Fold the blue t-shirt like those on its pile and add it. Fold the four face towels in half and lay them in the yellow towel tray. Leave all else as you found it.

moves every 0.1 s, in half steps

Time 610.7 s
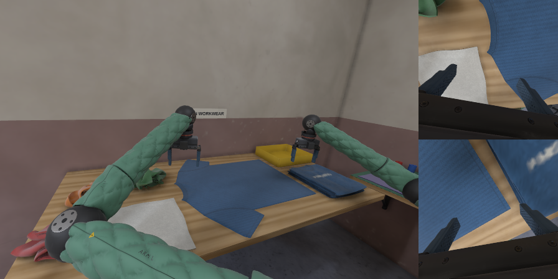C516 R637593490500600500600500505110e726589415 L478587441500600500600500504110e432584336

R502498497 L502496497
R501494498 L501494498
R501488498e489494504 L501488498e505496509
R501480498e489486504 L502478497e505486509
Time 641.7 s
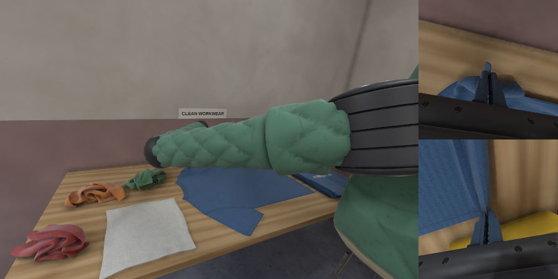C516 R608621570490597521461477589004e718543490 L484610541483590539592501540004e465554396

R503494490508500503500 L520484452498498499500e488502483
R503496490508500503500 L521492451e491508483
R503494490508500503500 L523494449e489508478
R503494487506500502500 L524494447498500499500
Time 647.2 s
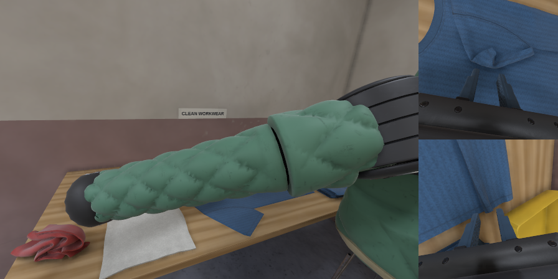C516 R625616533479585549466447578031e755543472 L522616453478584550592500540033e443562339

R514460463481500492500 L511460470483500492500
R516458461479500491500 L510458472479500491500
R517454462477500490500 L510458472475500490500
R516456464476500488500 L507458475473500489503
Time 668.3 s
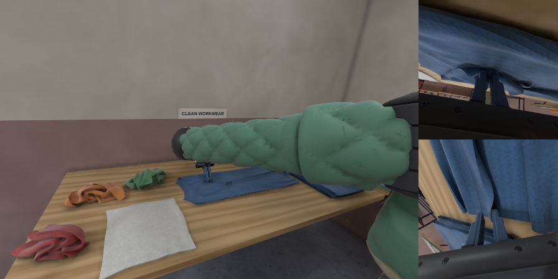C516 R632626519523582447467557575025e719548474 L510626484528570435592500540019e488546398

R494482511504504501505 L492486514504500501512
R488466521511508499500 L484470526509500505500
R487454526517512498500 L484456533515500507500
R489454514520516498500 L486452524516500505500
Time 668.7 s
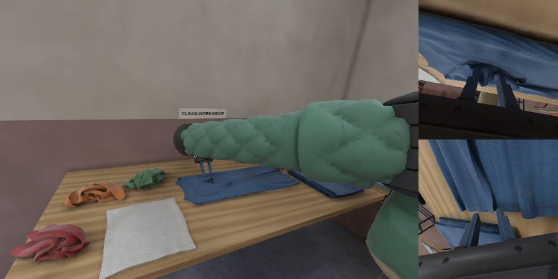C516 R630620523520586453472551581030e719545475 L507621490526575440592500540031e488542399

R493456499518516499504 L491458511515502504504e506478512
R491456493517514498500 L491460505515504504500e501478506
R487456490517516498500 L489460504517504504500e495480503
R481458485516518500500 L486462502516506502500
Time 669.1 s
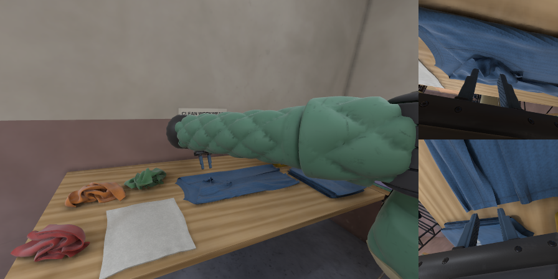C516 R628612523516591463483540590034e725541474 L505612492522583449593498538035e482535396

R477456484517518501504e500484503 L486462502516508502500
R475456480518520499500e496482505 L486462499517512501500
R474456474516520500500 L483462496517514498503
R469458468514520501500 L481464495517514498500
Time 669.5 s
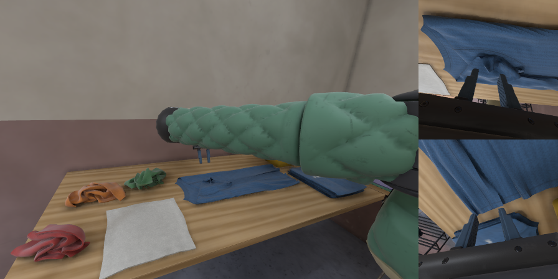C516 R623603519512595473497528596038e728536474 L501604493518589458596495529035e476529391

R466458465517520501500 L478466493517516498504
R466458460516522500500 L476466491517518498500
R463456453514524501500 L476464491517520498500
R461458446515524504500 L475466490518522499500
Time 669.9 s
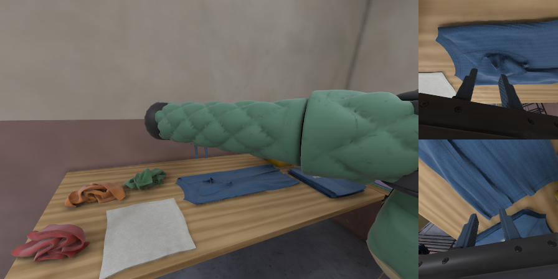C516 R615594511507598483514516598038e730534474 L496597491514594467598491515039e470525384

R462460442515522504503e484490508 L476470488517522498500
R469466449512520502500e484492508 L479474488514518498500
R476474463509514502500 L485482490508514499500
R487486477 L491490495
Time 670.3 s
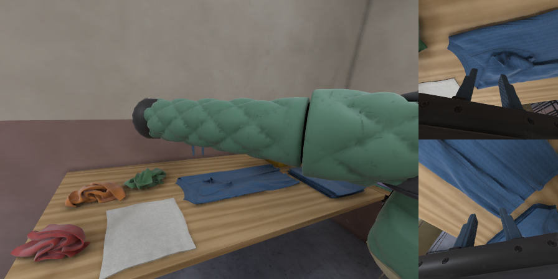C516 R608587500504600492528507596041e730531474 L492592489511596475599489499039e465523378

R496496492500502500500 L498496499502502501500e512500514
hold
L502496497
R502496497
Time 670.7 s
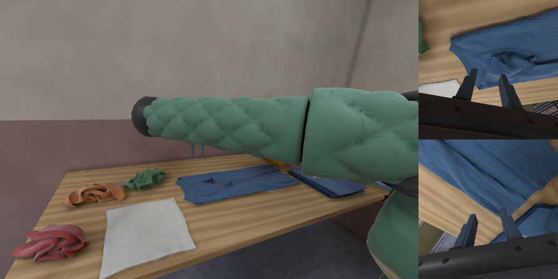C516 R607587500503600492529507596041e729531475 L492592490510597476599489498039e464522378

hold
L500496497
hold
hold
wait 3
